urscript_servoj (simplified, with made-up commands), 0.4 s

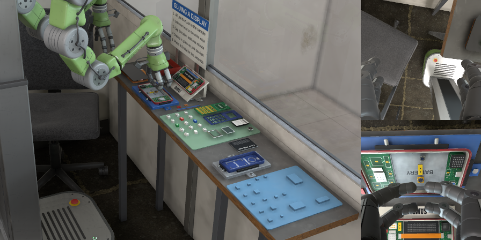R joints -22 -12 33 92 129 131 63, 452 -64 32, 17 0 -98, -1 100 0, 11, tips 18 -13 131, 18 13 131, -18 13 131, -18 -13 130. L joints 23 -37 62 90 66 -155 140, 352 314 78, 0 0 -100, 12 -99 0, 126, tips 18 74 147, 18 -74 147, -18 -74 147, -18 74 147. Torso joints 736. Base. Camera -405 -1746 961, 43 76 -49, 88 -47 5
right: servoj([-0.3872, -0.2128, 0.5761, 1.6117, 2.2447, 2.2798, 1.1013])
right: rq_move(234)
right: set_thumb([0.018, -0.013, 0.131])
right: set_index([0.018, 0.013, 0.131])
right: set_middle([-0.018, 0.013, 0.131])
right: set_ring([-0.018, -0.013, 0.130])
left: servoj([0.4070, -0.6417, 1.0827, 1.5768, 1.1595, -2.7098, 2.4390])
left: rq_move(0)
left: set_thumb([0.018, 0.074, 0.147])
left: set_index([0.018, -0.074, 0.147])
left: set_middle([-0.018, -0.074, 0.147])
left: set_ring([-0.018, 0.074, 0.147])
set_torso([0.736])
set_base([0.000, 0.000, 0.0000])

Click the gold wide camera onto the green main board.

right: servoj([-0.3882, -0.2041, 0.5357, 1.6073, 2.2838, 2.2187, 1.1437])
right: rq_move(233)
right: set_index([0.018, 0.014, 0.131])
right: set_middle([-0.018, 0.014, 0.131])
right: set_ring([-0.018, -0.014, 0.130])
set_base([0.000, 0.000, 0.0002])
